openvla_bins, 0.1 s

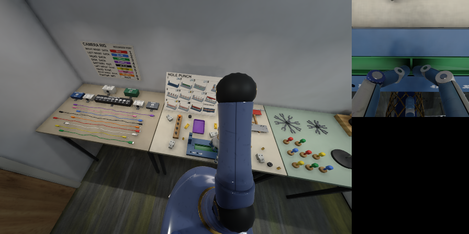R 255 215 796, -1 67 75, 77 48 -42, 44, tips 0 -10 146, 9 8 146, -60 34 146. Base. Camera 790, 0 -62 -79

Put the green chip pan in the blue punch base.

128 125 124 128 128 128 116 128 120 128 135 131 128 125 130 128 128 128 128
